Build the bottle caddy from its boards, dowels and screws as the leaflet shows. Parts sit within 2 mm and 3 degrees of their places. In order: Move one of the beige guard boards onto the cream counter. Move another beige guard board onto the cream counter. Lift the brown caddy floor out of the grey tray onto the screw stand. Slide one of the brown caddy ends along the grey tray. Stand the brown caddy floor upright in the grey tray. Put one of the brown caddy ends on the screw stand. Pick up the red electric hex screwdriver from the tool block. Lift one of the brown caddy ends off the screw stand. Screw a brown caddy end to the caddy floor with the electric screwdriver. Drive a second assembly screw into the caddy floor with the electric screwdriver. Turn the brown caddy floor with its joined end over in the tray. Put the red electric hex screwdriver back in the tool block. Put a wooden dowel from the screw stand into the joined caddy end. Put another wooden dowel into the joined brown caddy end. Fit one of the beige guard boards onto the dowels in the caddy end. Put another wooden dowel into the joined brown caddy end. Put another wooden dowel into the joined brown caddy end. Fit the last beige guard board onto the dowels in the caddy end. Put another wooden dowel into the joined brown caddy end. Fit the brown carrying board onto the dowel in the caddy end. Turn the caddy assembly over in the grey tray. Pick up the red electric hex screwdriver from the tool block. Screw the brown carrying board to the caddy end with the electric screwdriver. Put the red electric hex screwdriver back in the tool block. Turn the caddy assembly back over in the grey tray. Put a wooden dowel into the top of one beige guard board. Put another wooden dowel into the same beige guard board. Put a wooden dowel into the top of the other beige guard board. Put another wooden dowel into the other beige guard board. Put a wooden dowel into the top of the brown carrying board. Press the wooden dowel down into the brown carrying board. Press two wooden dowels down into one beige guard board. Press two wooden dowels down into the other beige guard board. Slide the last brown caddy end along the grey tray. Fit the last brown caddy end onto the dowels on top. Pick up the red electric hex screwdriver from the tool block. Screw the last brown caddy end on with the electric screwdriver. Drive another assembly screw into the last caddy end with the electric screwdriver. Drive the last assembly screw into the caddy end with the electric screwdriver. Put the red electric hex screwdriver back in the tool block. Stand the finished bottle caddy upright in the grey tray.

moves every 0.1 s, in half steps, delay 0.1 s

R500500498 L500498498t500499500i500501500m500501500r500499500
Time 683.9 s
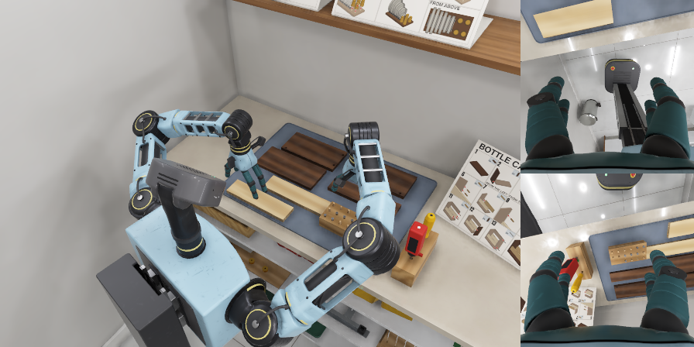C545 R553738461500600500433500574112t519434631i519566631m481566631r481434631e545691385 L473748492500600500568500426112t519566631i519434631m481434631r481566631e404713517

R512498496 L504492496500496500500t500488500i500512500m500512500r500488500
R532498496 L514480494500490500500
R556498494 L530488488500478500500t500489500i500511500m500511500r500489500
R576500491 L552512482500464500500t500491500i500510500m500510500r500490500
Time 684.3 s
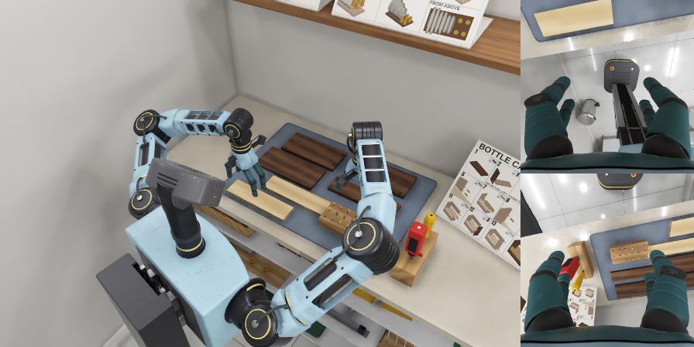C545 R556738461500600500433500574112t519434631i519566631m481566631r481434631e545692385 L474747491500600500570500429095t519555631i519444631m481444631r481556631e405712517

R588502491 L572540475500450500500t500489501i500517502m500517502r500483502
R590500491 L586560471500440500500t500496500i500504500m500504500r500496500
R580500493 L594570469502434498500t500495500i500508500m500508500r500492500
R568500494 L600574469502430498500t500481498i500527496m500527496r500473496
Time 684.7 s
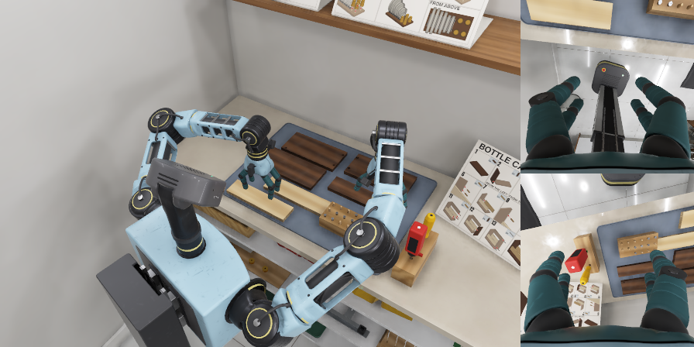C545 R571738460499600500433500574112t519434631i519566631m481566631r481434631e546695388 L487753488499600499588501452075t519546632i519455632m481455632r481545632e416711517

R554500494 L602576469502428498500t500499499i500500499m500500499r500500499
R540498494 L602576467502426498500t500506499i500492499m500492499r500508499
R526498496 L602576467502426496500t500512500e596516467
L602576467502426496500
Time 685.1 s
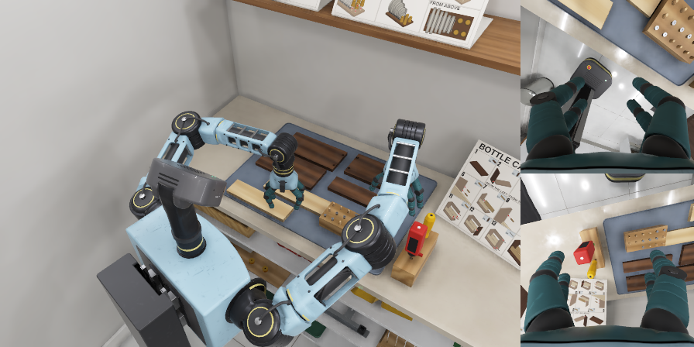C545 R580738460499600500433500574112t519434631i519566631m481566631r481434631e545698393 L504766483498600500600502493069t519544631i519459631m481459631r481541631e433714514

L600574469500428496500
L598574469500430496500
L592568471502434496500
L582562473502442496500
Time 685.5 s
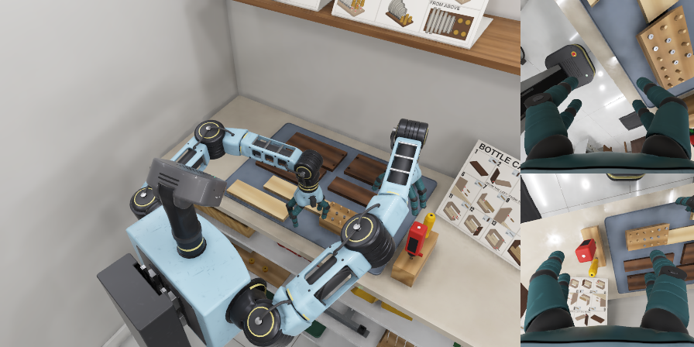C545 R581738460500600500433500574112t519434631i519566631m481566631r481434631e545698394 L522779478498600499594502535078t519547631i519453631m481453631r481547631e449718507

L570554477502450496500
L558544482500458496500
L544534488500466496500
L532526490502474498500
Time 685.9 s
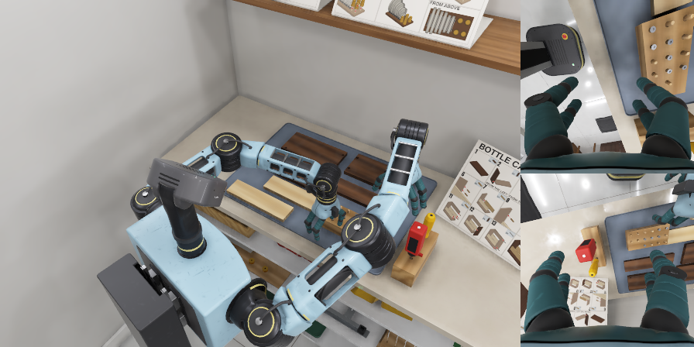C545 R581738460500600500433500574112t519434631i519566631m481566631r481434631e545698394 L534788474499600500580501560078t519547631i519453631m481453631r481547631e461723498

L520516494502484498500
R496500498
L502502500500496498500
hold
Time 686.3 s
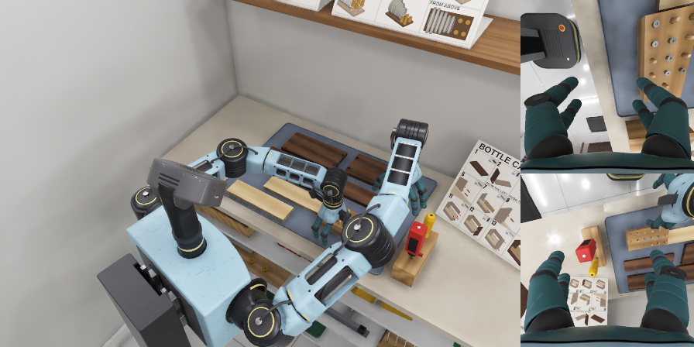C545 R581738460500600500433500574112t519434631i519566631m481566631r481434631e545698394 L538791473499600500574500567078t519547631i519453631m481453631r481547631e465725493

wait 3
L496498498
R494498498
R492498498
L496498500
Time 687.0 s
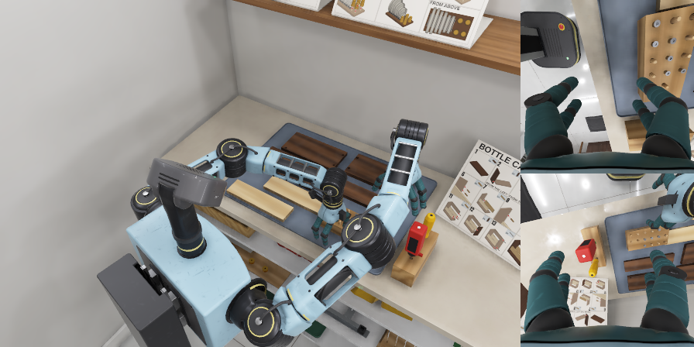C545 R581738460500600500433500574112t519434631i519566631m481566631r481434631e545698393 L538791473500600500573500568078t519547631i519453631m481453631r481547631e465725493

hold
R496498498
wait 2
B503503503
B511512510
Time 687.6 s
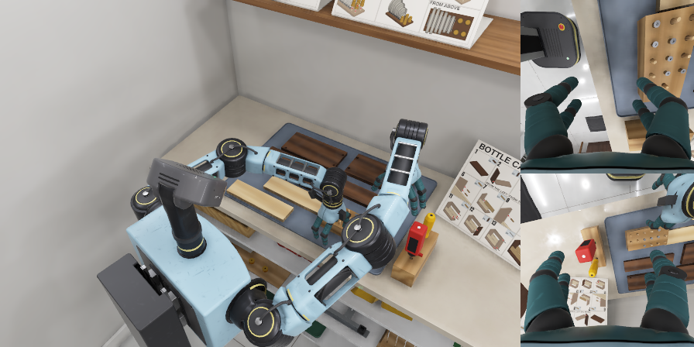C545 R581738460500600500433500574112t519434631i519566631m481566631r481434631e545698393 L538791473500600500573500568078t519547631i519453631m481453631r481547631e464725493

B521523519
B529533527
B535540533
B539544536
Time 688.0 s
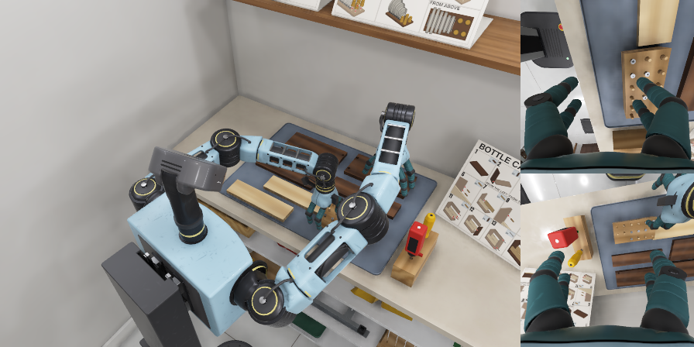C545 R577738482500600500428500570112t519434631i519566631m481566631r481434631e544698411 L533791494500600500569500572078t519547631i519453631m481453631r481547631e459725507

B538543536
B533538532
B526530525
B518520517
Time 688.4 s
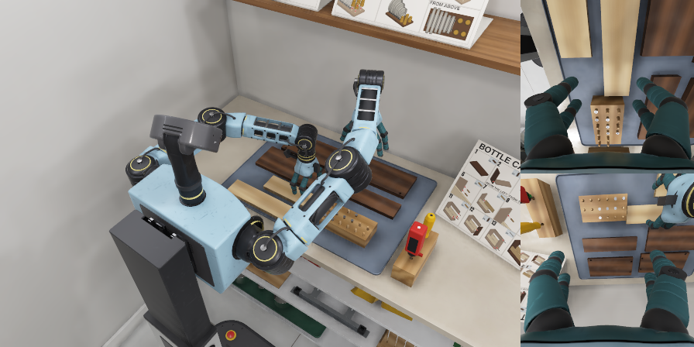C545 R566738521500600499421501562112t519434631i519566631m481566631r481434631e542698445 L521791527500600500561500579078t519547631i519453631m481453631r481547631e447725532

hold
hold
hold
L500498494
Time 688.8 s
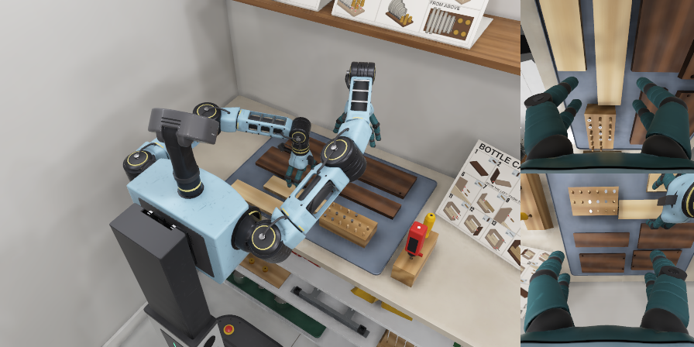C545 R563737527500600500420500560112t519434631i519566631m481566631r481434631e541698454 L518791532500600500560500580078t519547631i519453631m481453631r481547631e442725539

hold
hold
hold
hold
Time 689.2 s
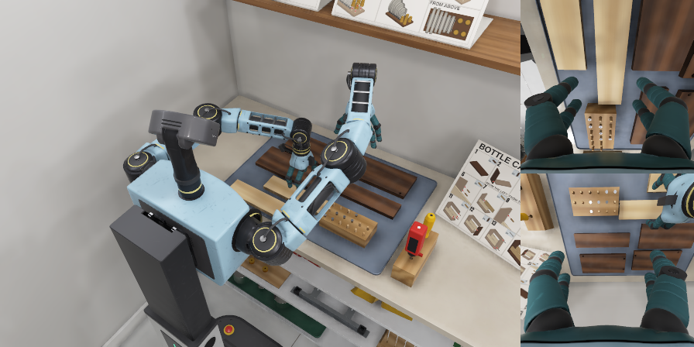C545 R563738527500600499420500560112t519434631i519566631m481566631r481434631e540698455 L518791533500600500560500580078t519547631i519453631m481453631r481547631e443725539

hold
hold
hold
hold
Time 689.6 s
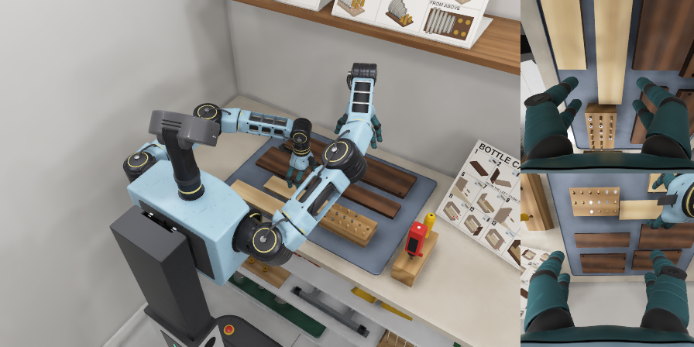C545 R564738526500600500420500560112t519434631i519566631m481566631r481434631e540698455 L519791532500600500560500580078t519547631i519453631m481453631r481547631e443725539

L494518502
L494538502
L492556502
L490562504
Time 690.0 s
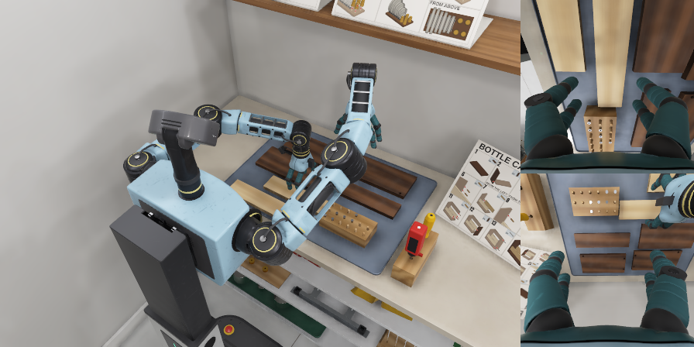C545 R563738527500600500420500560112t519434631i519566631m481566631r481434631e540698455 L518795533500600500560500580078t519547631i519453631m481453631r481547631e443727539

L492560504
L492552504
L494540500
L496528498
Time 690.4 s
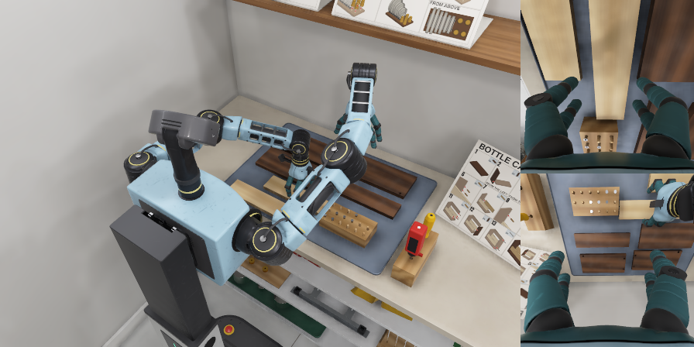C545 R563738527500600500420500560112t519434631i519566631m481566631r481434631e540698455 L517805533499600500560500580078t519547631i519453631m481453631r481547631e443732539

L498516498
hold
hold
hold
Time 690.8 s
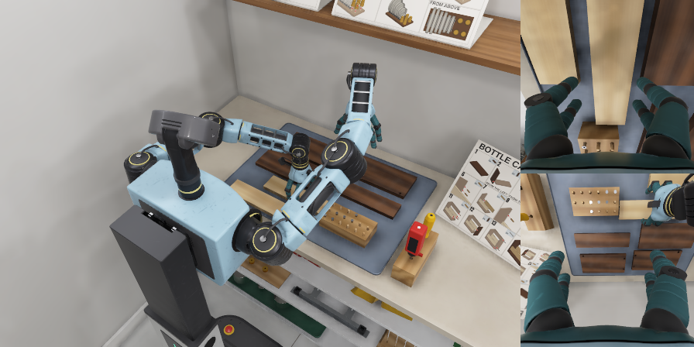C545 R563738527500600500420500560112t519434631i519566631m481566631r481434631e540698455 L517808533500600500560500580078t519547631i519453631m481453631r481547631e443734538

L502512500
L506526500
L508536500500500498500
L506538500
L502534498
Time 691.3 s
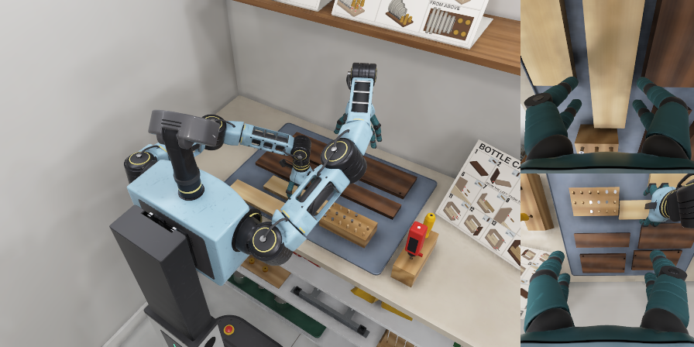C545 R563738527500600500420500560112t519434631i519566631m481566631r481434631e540698455 L518812534500600500560500580078t519547631i519453631m481453631r481547631e444736537

L500528498
hold
L498506500
hold
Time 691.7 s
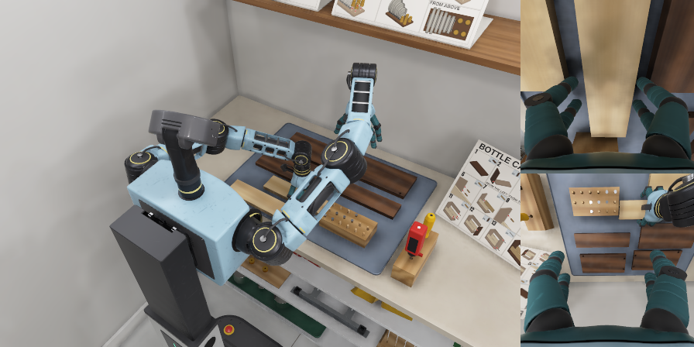C545 R563738527500600500420500560112t519434631i519566631m481566631r481434631e540698455 L519817534500600500560500580078t519547631i519453631m481453631r481547631e445739535

hold
hold
L496500498
L496502498
L498504498
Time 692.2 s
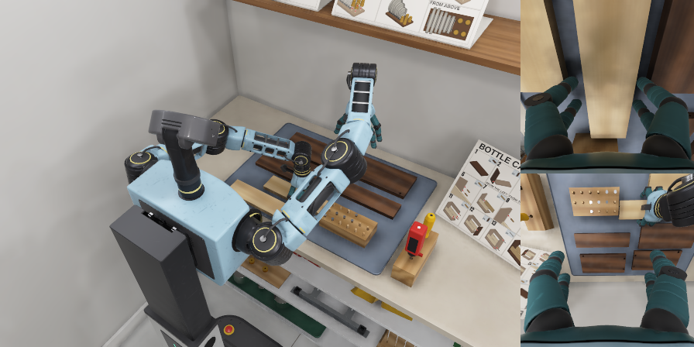C545 R563738527500600500420500560112t519434631i519566631m481566631r481434631e540698455 L519817534501600500560500580078t519547631i519453631m481453631r481547631e445739535

L498504498
L498504498
L496504498
L496506500
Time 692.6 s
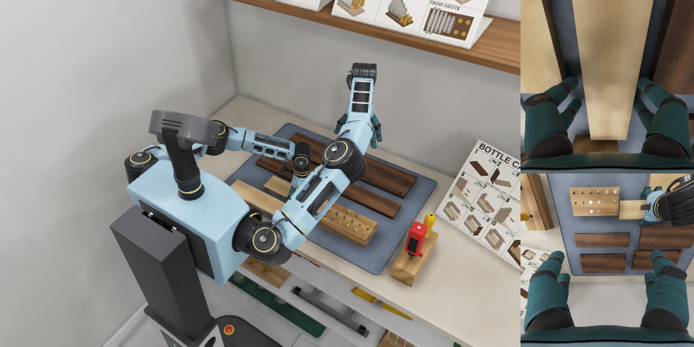C545 R563738527500600500420500560112t519434631i519566631m481566631r481434631e540698455 L519818533500600500560500580078t519547631i519453631m481453631r481547631e446739535

L496506500
L498506500
L498504498
L498498498
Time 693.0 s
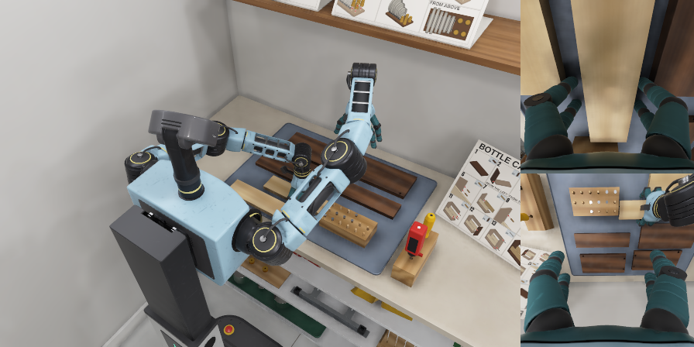C545 R563738527500600500420500560112t519434631i519566631m481566631r481434631e540698455 L519819534500600500560500580078t519547631i519453631m481453631r481547631e446740534

hold
hold
Li500499500
hold
hold
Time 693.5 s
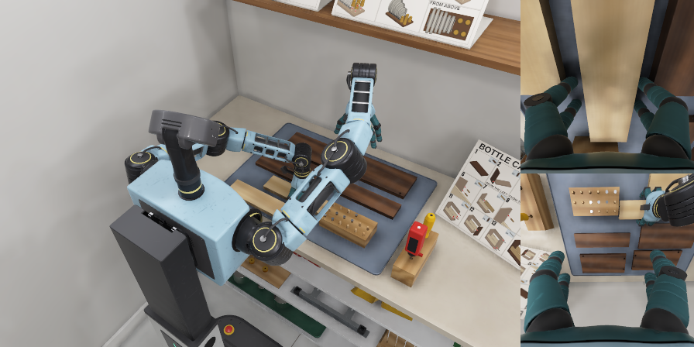C545 R563738527500600500420500560112t519434631i519566631m481566631r481434631e540698455 L519819533500600500560500580078t519547631i519453631m481453631r481547631e446740534

L496498500
L496496500500498502500t500494500i500506500m500506500r500494500
Lt500488500i500512500m500512500r500488500
Lt500488500i500512500m500512500r500488500
Lt500494500i500509500m500509500r500491500
Lt500480497i500532494m500533494r500469494
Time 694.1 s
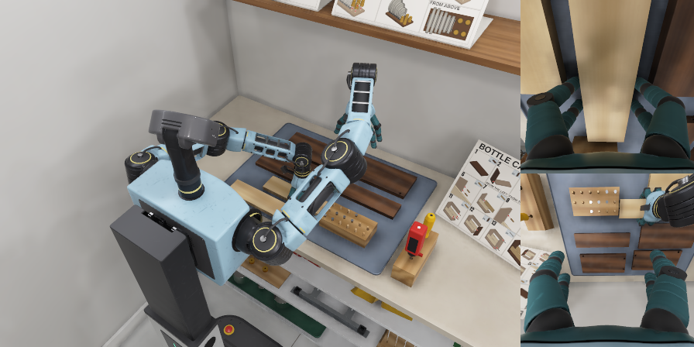C545 R564738527500600500420500560112t519434631i519566631m481566631r481434631e540698455 L519819534499600500559500581066t519541631i519459631m481458631r481541631e446740534

Lt500465491i500552481m500553480r500449481
Lt500460487i500557474m500558473r500443474
Lr500444474
Lt500462488
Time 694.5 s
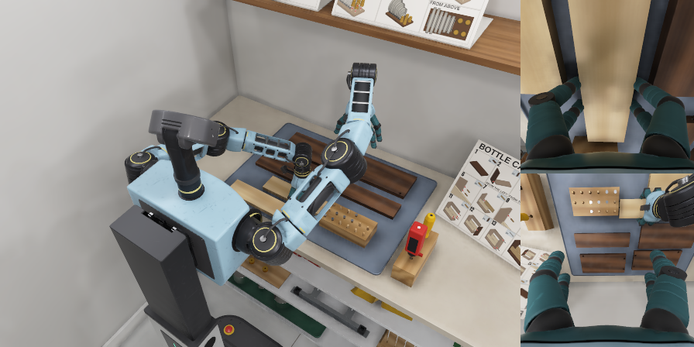C545 R563738527500600500420500560112t519434631i519566631m481566631r481434631e540698455 L519819533499600500559500581063t519539631i519460631m481460631r481539631e446740534

hold
hold
hold
hold
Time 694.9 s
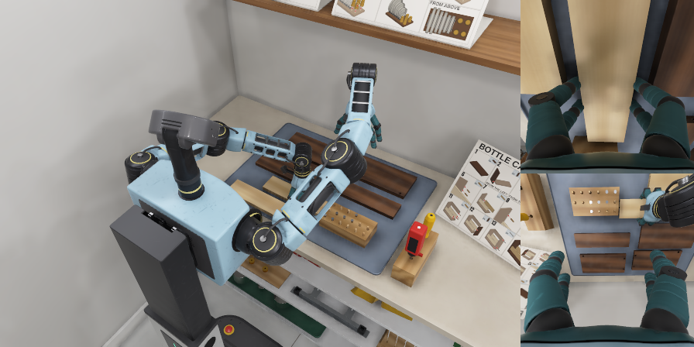C545 R563738527500600500420500560112t519434631i519566631m481566631r481434631e540698455 L519819534499600500559500581062t519539631i519460631m481460631r481539631e446740534

hold
hold
hold
hold
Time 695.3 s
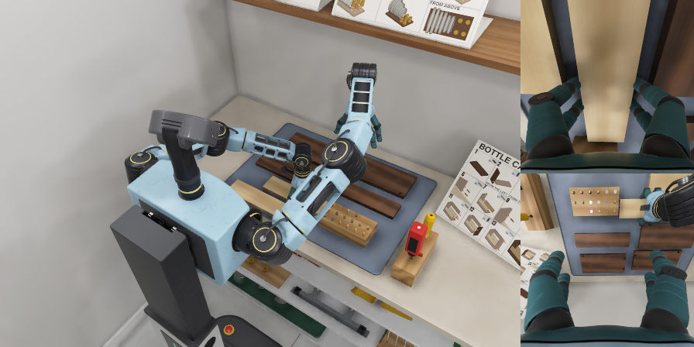C545 R563738527500600500420500560112t519434631i519566631m481566631r481434631e540698455 L519819534499600500559500581062t519539631i519460631m481460631r481539631e446740534

L496490498
L496482498
L496468500
L498458500
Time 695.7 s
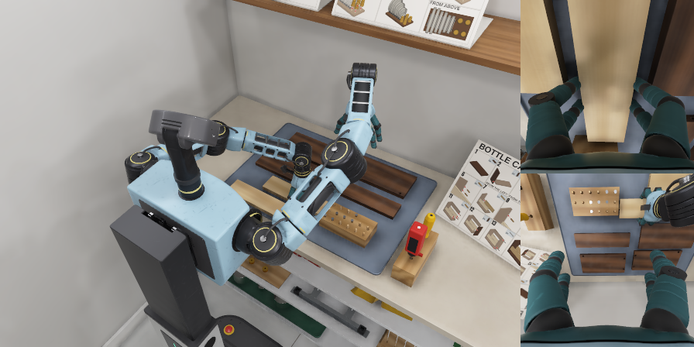C545 R564738527500600500420500560112t519434631i519566631m481566631r481434631e540698455 L519818533500600500559500581062t519539631i519460631m481460631r481539631e446739535

L498446498
L498442498
L496444498
L496450500
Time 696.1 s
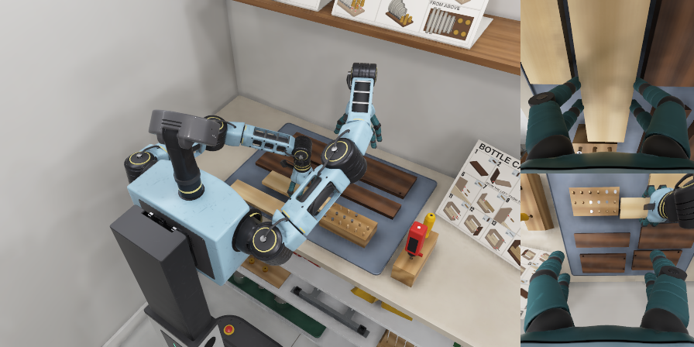C545 R563738527500600500420500560112t519434631i519566631m481566631r481434631e540698455 L519810533500600500559500581062t519539631i519460631m481460631r481539631e445735536

L496466500
hold
hold
hold
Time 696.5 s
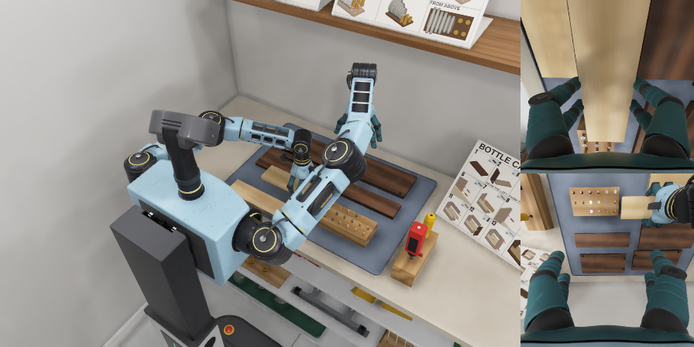C545 R563738527500600500420500560112t519434631i519566631m481566631r481434631e540698455 L519804534500600500559500581062t519539631i519460631m481460631r481539631e444732537

L476498514
L452500530
L426502549
L410502563
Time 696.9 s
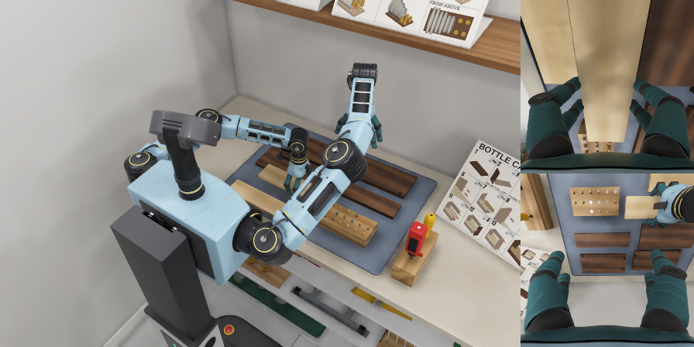C545 R564738526500600500420500560112t519434631i519566631m481566631r481434631e540698455 L515804537500600500559500581062t519539631i519460631m481460631r481539631e441732540

L395502575
L383502583
L375504587
L371504589
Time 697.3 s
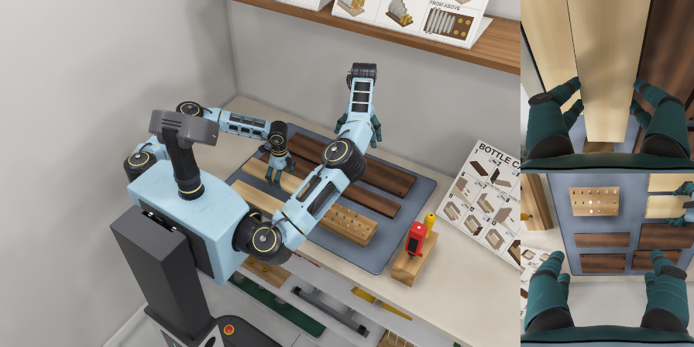C545 R563738527500600500420500560112t519434631i519566631m481566631r481434631e540698455 L497805550500600500559500581062t519539631i519460631m481460631r481539631e425730550

L371504591
L371504593
L371504593
L371504591e400492501
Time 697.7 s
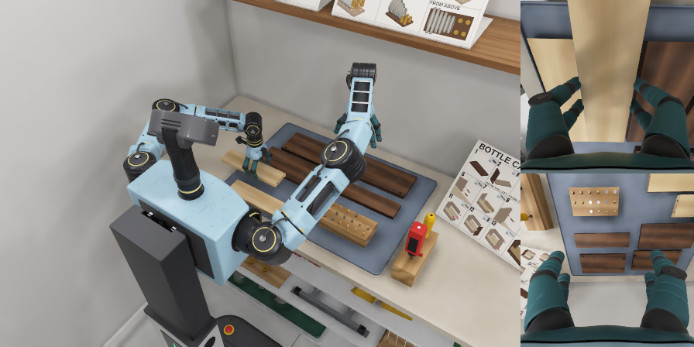C545 R563738527500600500420500560112t519434631i519566631m481566631r481434631e540698455 L475806565500600500559500581062t519539631i519460631m481460631r481539631e404729555

L371504591
L371504591500500502500
L373502589
L377502587
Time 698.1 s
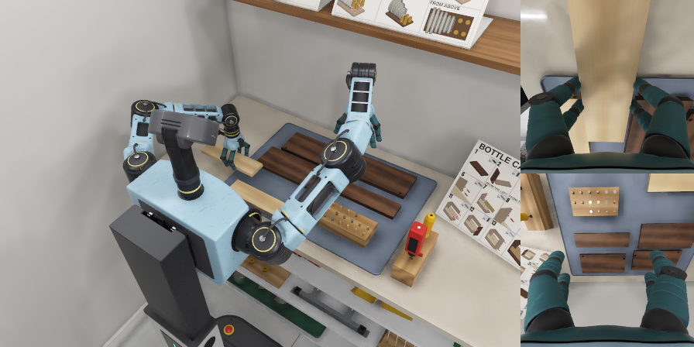C545 R563738527500600500420500560112t519434631i519566631m481566631r481434631e540698455 L453807581500600499559500580062t519539631i519460631m481460631r481539631e387729554

L387502579
L399504571
L418510557
L436516542
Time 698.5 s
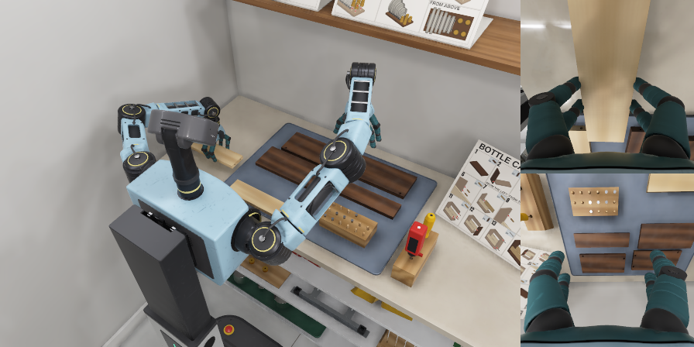C545 R563738527500600500420500560112t519434631i519566631m481566631r481434631e540698455 L434808595500600499559501580062t519539631i519460631m481460631r481539631e376729551

L462522526
L480526510
L494518502
L500508498500500502500
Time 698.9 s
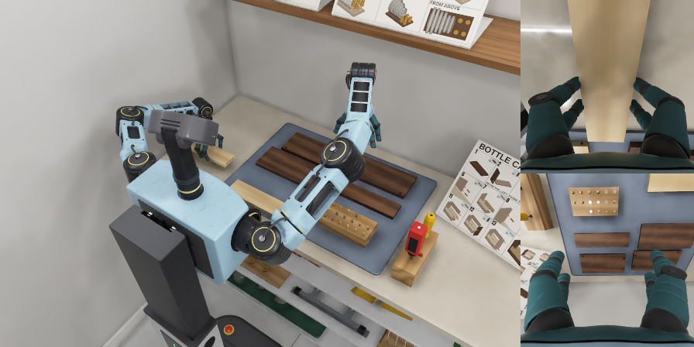C545 R563738527500600500420500560112t519434631i519566631m481566631r481434631e540698455 L427812600500600499559501581062t519539631i519460631m481460631r481539631e374731551

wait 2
L500496496
hold
L500500496
L500510496502498500500
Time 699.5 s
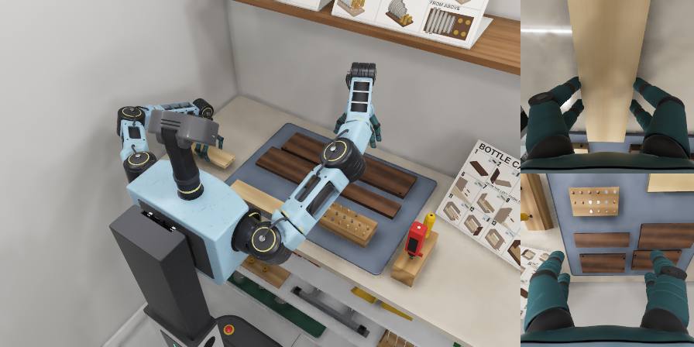C545 R563738527500600500420500560112t519434631i519566631m481566631r481434631e540698455 L427813600499600499559502581062t519539631i519460631m481460631r481539631e375732551

L500518496
L502522496
L502520496
L502520496
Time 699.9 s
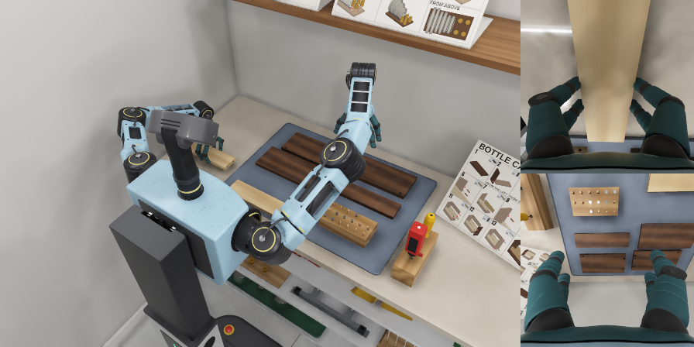C545 R563738527500600500420500560112t519434631i519566631m481566631r481434631e540698455 L427816600499600499559501581062t519539631i519460631m481460631r481539631e375733551

L500514496t500480497i500532493m500533493r500469493
L500508496t500501500i500501500m500501500r500499500
Lt500502500i500498500m500498500r500502500
Lt500504500i500496500m500496500r500504500
